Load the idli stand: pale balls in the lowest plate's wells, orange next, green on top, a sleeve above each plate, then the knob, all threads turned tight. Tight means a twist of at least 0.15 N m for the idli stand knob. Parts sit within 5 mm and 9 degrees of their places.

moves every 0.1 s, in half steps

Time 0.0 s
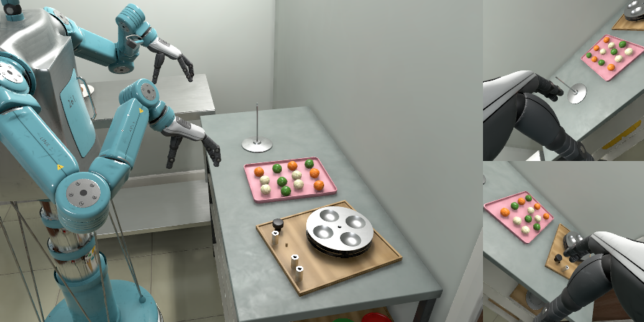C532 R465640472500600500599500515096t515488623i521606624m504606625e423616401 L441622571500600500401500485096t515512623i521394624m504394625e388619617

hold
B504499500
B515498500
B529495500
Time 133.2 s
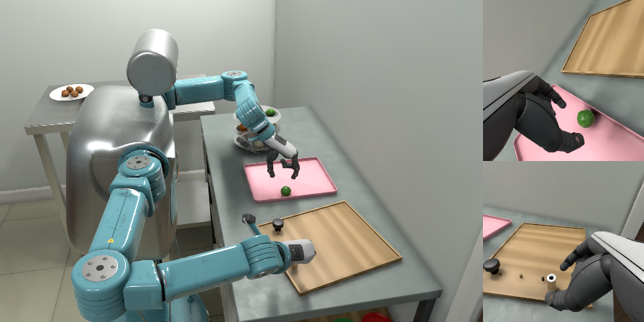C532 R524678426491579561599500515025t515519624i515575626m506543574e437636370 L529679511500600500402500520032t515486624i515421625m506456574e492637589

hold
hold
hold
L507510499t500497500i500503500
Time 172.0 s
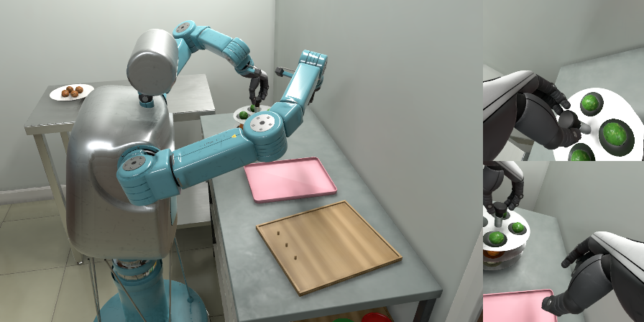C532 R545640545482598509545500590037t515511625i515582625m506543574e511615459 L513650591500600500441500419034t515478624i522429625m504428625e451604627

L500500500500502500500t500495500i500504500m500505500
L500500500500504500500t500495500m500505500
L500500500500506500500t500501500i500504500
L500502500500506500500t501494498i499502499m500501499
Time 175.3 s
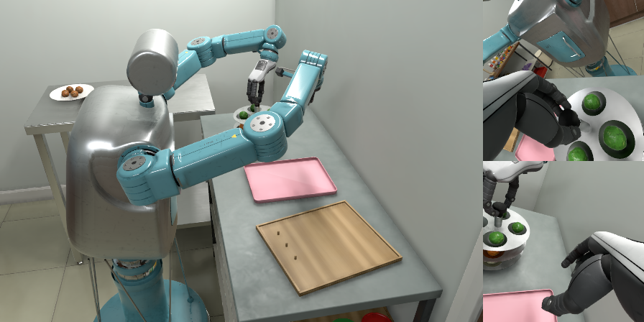C532 R545640545482598509545500590037t515511625i515582625m506543574e511615459 L512650591500600500546500589029t516476625i522431625m504431625e462617626

L499500498500404500500t500502500
L499500498500394500500t500502500m500498500
L500500497500392500500e412508538
L502500499499392498500
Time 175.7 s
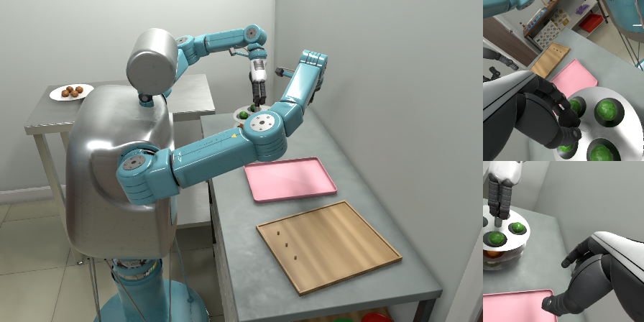C532 R545640545481598509544500590037t515511625i515582625m506543574e511615459 L512650591499600501473499596033t516477624i522429625m504429625e446619634

L499500498499392498500i499499501m501499500
L500500500499392498500
L502498499499392498500
L503498497497392500500e474494503
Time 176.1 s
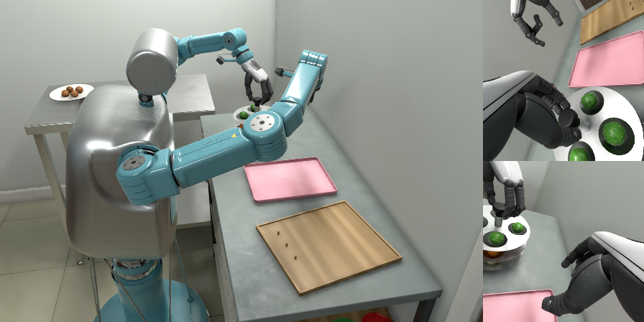C532 R545640545482598509545500590037t515511625i515582625m506543574e511615459 L512650590500600501413500550035t516478624i521428626m504428625e433621638

L503498497498392501500
L503500500500392500500
L503500500500390500500e537456482
L503500500499390498500
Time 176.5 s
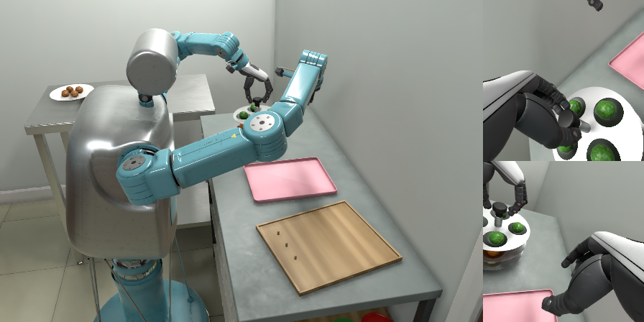C532 R545640545482598509545500590037t515511625i515582625m506543574e511615459 L512650590499600500403499474035t516478625i521428626m504428625e436615636

L503498500500392500500
L501500502500392500500e576438448
L501500502502414499500
L501498502502456499500
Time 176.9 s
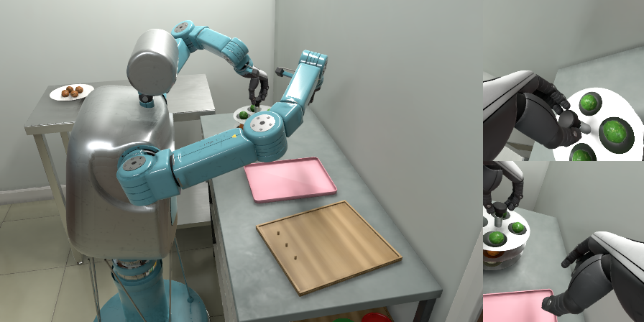C532 R545640545482598509545500590037t515511625i515582625m506543574e511615459 L513650591500600500437500422035t516478625i521428626m504428625e449604627

L500500500
R498500501
hold
Lt500497500i500505500m500503500
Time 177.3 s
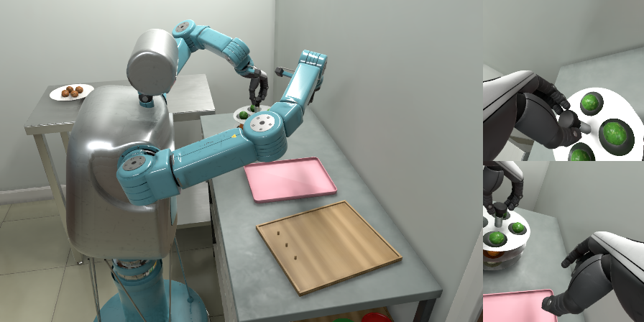C532 R545640545482598509545500590037t515511625i515582625m506543574e511615459 L513650591500600500441500419035t516478625i521428626m504428625e451603626

L500500500500502500500t500495500i500506500m500505500
L500500500500504500500t499495500m500505500
L500500500500506500500t500497499i500503499m500500499
L500500500500506500500t500491498i500506498m500500499
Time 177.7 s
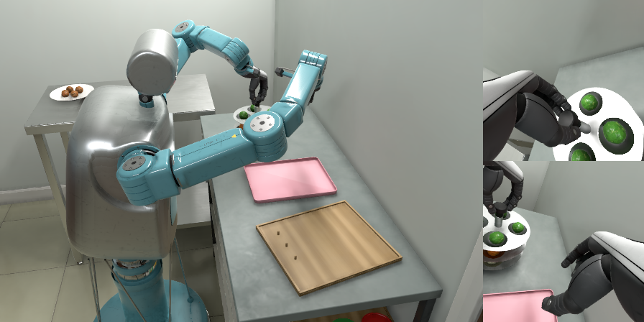C532 R545640545482598509545500590037t515511625i515582625m506543574e511615459 L513650590500600500439500421027t516475625i521434626m505432625e450603627

L500500500500506500500t501486496i500509497m500502499
L500500500500512500500t501484496i500510497m500504499
L500500500500546500500t501484495i500511497
L500500500498582501500t501482495i499512497m500504499e437544543
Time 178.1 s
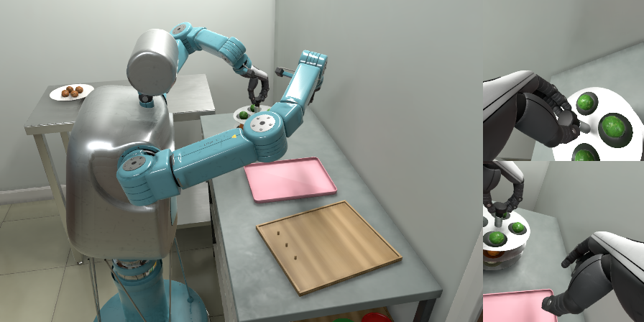C532 R545640545482598509545500590037t515511625i515582625m506543574e511615459 L512650590500600500422500437024t516473624i521435625m504433624e447606629

L498500501500602500500
L498500501499608498500m500504499
L498500501499608498500t501484496
L498500501500608500500t500485496i500511497m500503499e461536516
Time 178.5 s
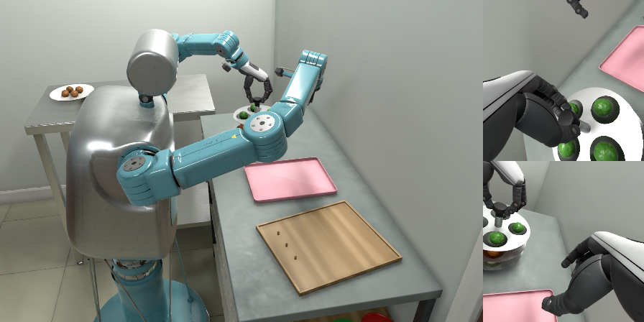C532 R545640545482598509545500590037t515511625i515582625m506543574e511615459 L512650590500600500400500509024t516473624i521434626m504434624e434618637

L498500501500608500500t500486496i500510497
L498500501498608501500t500488497i500509497m500502499
L500502503498608501500t500489497
L500500503498608501500
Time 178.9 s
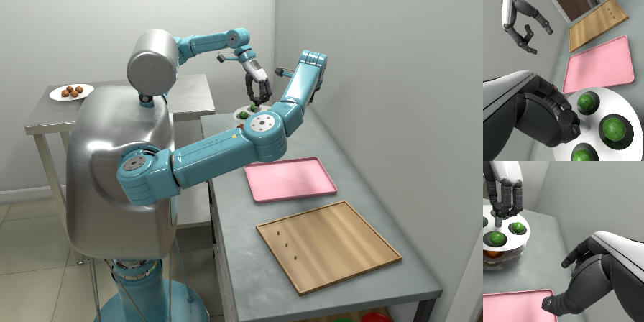C532 R545640545482598509545500590037t515511625i515582625m506543574e511615459 L512650590500600501435499576024t516473624i521434625m504433624e434621638

L498500501497608500500e560484482
L500500500497608500500t500487497i499510497m500503499
L501500502500608500500i499511497m500504499
L501500502500608500500t500486496
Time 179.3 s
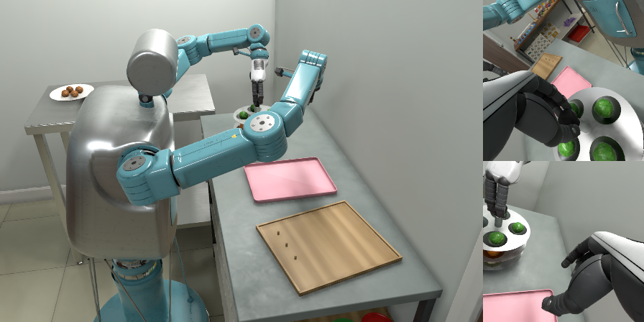C532 R545640545482598509545500590037t515511625i515582625m506543574e511615459 L512650591500600500496500600024t516473624i521434625m504433624e448618633

L501500502500608500500e587488455
L501500502500600500500
L500500500501564502500t500488497
L500500500501526502500
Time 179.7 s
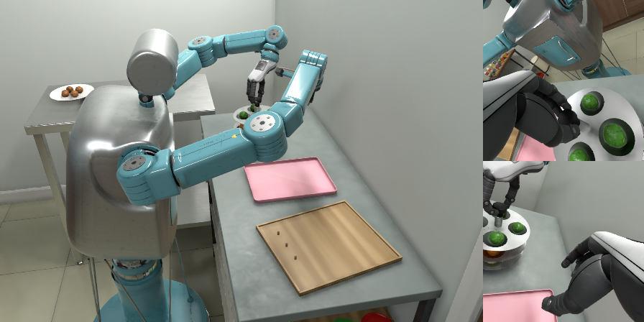C532 R545640545482598509545500590037t515511625i515582625m506543574e511615459 L512650591500600499558501582024t516473624i521434625m504434624e463617625

hold
hold
Lt500488497i500509498
Lt500494499i500505499m500502500
L500500500502496499500t500499500i499500500m500501500
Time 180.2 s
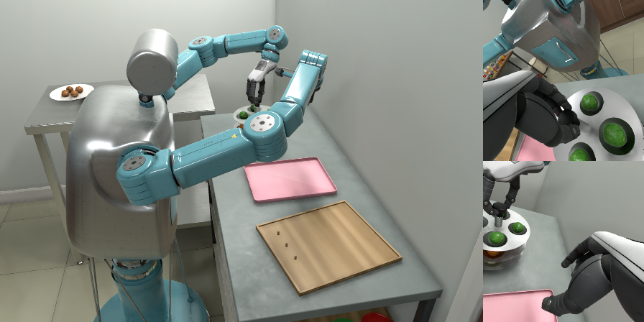C532 R545640545482598509545500590037t515511625i515582625m506543574e511615459 L512650591500600500560501580025t516473624i521434626m504433625e464617624

L500500500502494499500t500501500i500499500m500499500
L500500500500494500500t500501500i500498500m500498500
L502500499500472500500t500502500i500498500m500497500
L500500497500434500500t500502500i500497500m500497500e450502533
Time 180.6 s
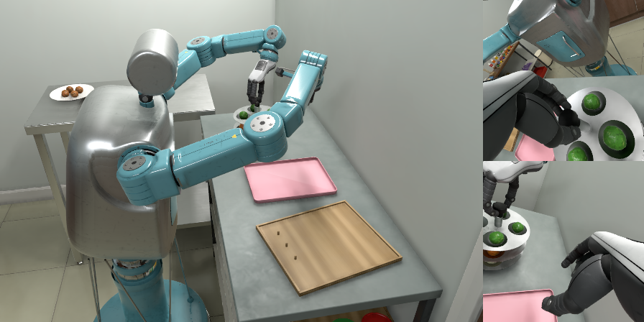C532 R545640545481598509545500590037t515511625i515582625m506543574e511615459 L512650591500600500546500589030t516476624i521431626m504431625e462617626

L499500498500404500500t500503500m500498500
L497500500500394500500t500502500
L500502500500392500500i500499500e412510538
L502500499499392498500i500499500m500499500
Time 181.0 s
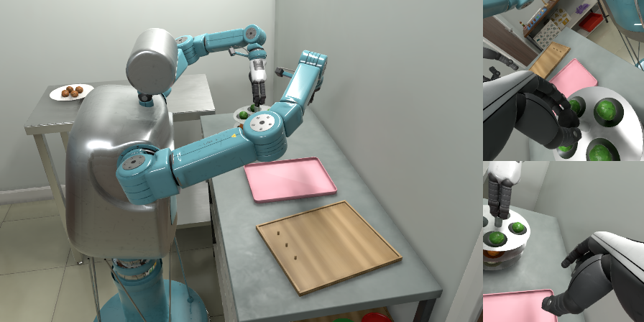C532 R545640545481598509545500590037t515511625i515582625m506543574e511615459 L512650591500600501472499596033t515478624i521429626m504429625e445618634

L500498497499392498500
L500498497497392500500
L502500499497392500500
L502500499499392498500e471492503
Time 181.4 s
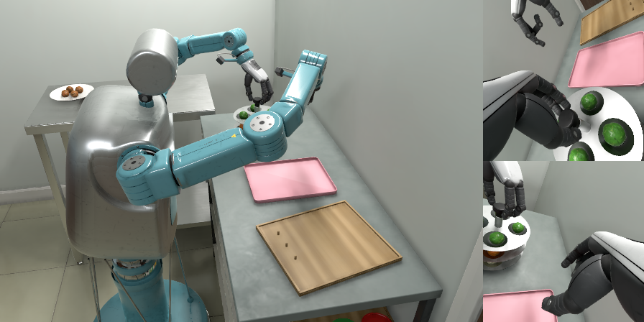C532 R545640545482598509545500590037t515511625i515582625m506543574e511615459 L512650590500600500418499557034t515478624i521429626m504428625e433621638

L502500499500392500500
L503498500500392500500
L504500502499392498500
L503500500499392498500e554446471
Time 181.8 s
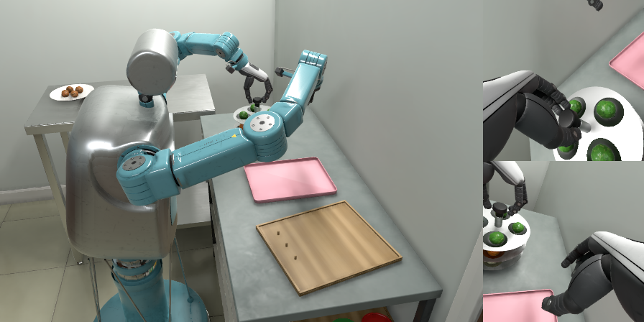C532 R545640545482598509545500590037t515511625i515582625m506543574e511615459 L512650590500600500403500475034t515478624i521429626m504428625e435615636

L503500500500392500500
L503498500500390500500e576434448
L501500502500414500500
L500500500500456500500
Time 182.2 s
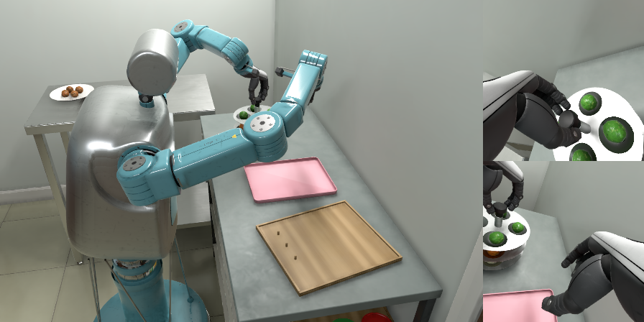C532 R545640545482598509545500590037t515511625i515582625m506543574e511615459 L513650590500600500437500423034t515478624i521429626m504428625e449603627

L500500500500488500500
L500500500
hold
Lt500497500i500504500m500502500
L500502500500502500500t500495500i500506500m500504500
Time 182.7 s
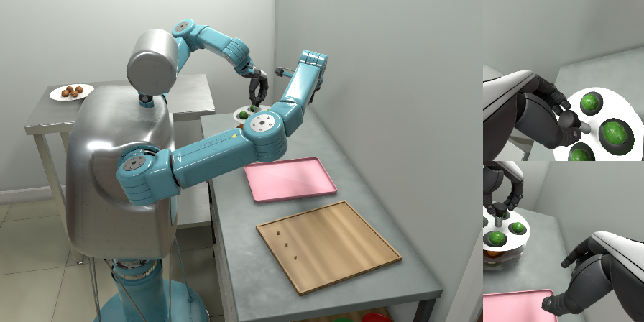C532 R545640545482598509545500590037t515511625i515582625m506543574e511615459 L513650591500600500441500419031t516476624i521431626m504430625e450603626

L500502500500504500500t500495500m500504500
L500500500500506500500t499500500i500502500m500501501
L500500503500506500500t500493498i500505498m500501499
L500502503500506500500t501485496i499510497m500503499
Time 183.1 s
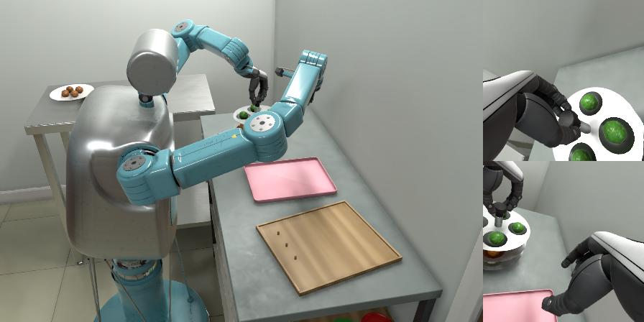C532 R545640545482598509545500590037t515511625i515582625m506543574e511615459 L513650591500600500438500422026t516475624i521434625m504433625e449603627

L500502500500512500500t501481494i499511496m500504498
L500500500500546500500t501480494i499512496
L498500501500584500500e438542541
L498500501500602500500t501482495m501503499
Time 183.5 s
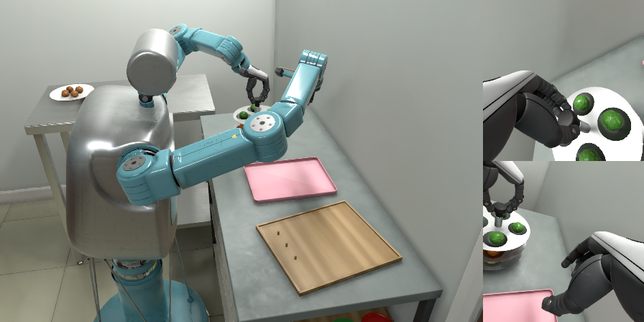C532 R545640545482598509545500590037t515511625i515582625m506543574e511615459 L512650590500600500412500453024t516473624i521434625m504434624e443608632

L498500501500608500500
L498500501500608500500
L498500501499608498500
L498500501497608500500
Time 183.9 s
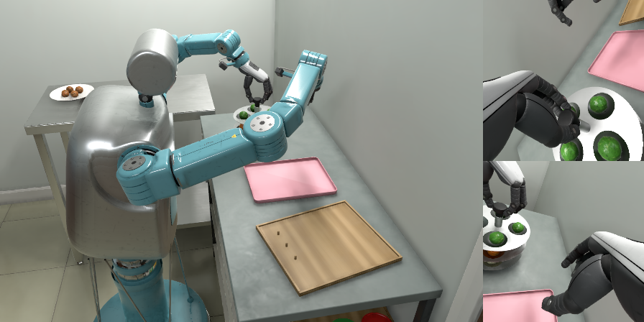C532 R545640545482598509545500590037t515511625i515582625m506543574e511615459 L512650590500600500404499527024t516473624i521434625m504434624e432619638

L500500503497608500500t500484495i500512497e501510502
L500500503499608498500
L500500503500608500500
L500500503500608500500
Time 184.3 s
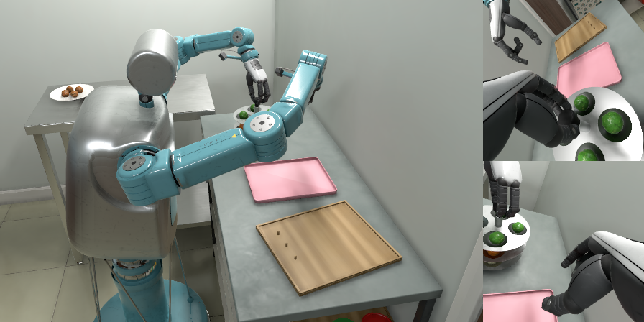C532 R545640545482598509545500590037t515511625i515582625m506543574e511615459 L512650591500600500450500587024t516472624i522434625m504433624e436620637

L498500501500608500500t501486496e575484475
L498500501500608500500
L501500502500608500500
L501500502500608500500e589486451
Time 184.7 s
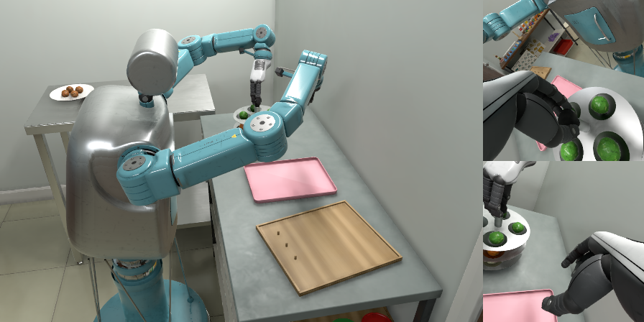C532 R545640545482598509545500590037t515511625i515582625m506543574e511615459 L512650591500600499525500597024t515472624i522434625m504433624e453618631

L501500502500600500500
L500500500500564500500
Li499511497m500503499
L498500501502504499500
